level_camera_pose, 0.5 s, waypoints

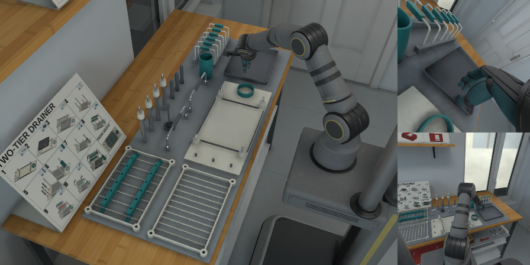R 191 1062 1320, 0 100 0, 32 1 95, 20, tips 13 23 104, 20 56 105, 5 55 105. Base. Camera 1141, 0 74 67, 100 0 0
R548765580500600500532501595020t500500500i500500500m500500500 B500500500

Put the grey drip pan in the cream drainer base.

R548780581500600500535500594019
